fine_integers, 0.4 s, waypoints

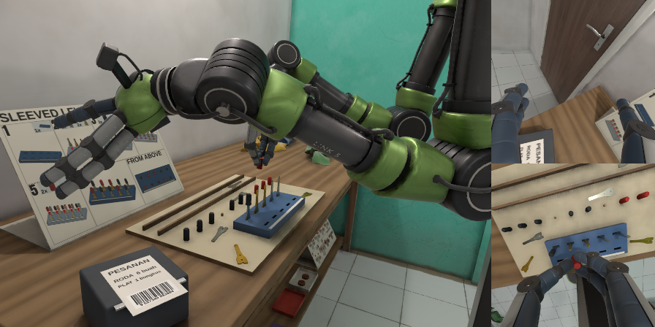R 438 37 163, 0 0 -100, -14 -99 0, 1, tips 0 -8 145, 12 9 146, -12 10 147. L 509 475 260, 65 57 -50, 75 -58 32, 126, tips 0 75 145, 12 -74 147, -12 -74 147. Base. Camera 109 739 364, 44 -86 -27, -88 -47 4
43764,3731,16324,31317,-2151,72,54,0,-813,14523,1152,943,14621,-1152,959,14686,50895,47472,26045,-22104,-13487,-14700,12610,0,7516,14544,1151,-7404,14655,-1152,-7405,14655,0,0,0

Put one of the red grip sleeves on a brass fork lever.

43418,4102,15165,31356,-2153,15,0,0,-318,14335,1151,628,14539,-1152,460,14540,50916,47466,26040,-22111,-13477,-14688,12610,0,7520,14542,1151,-7410,14652,-1152,-7410,14652,16,-9,-2
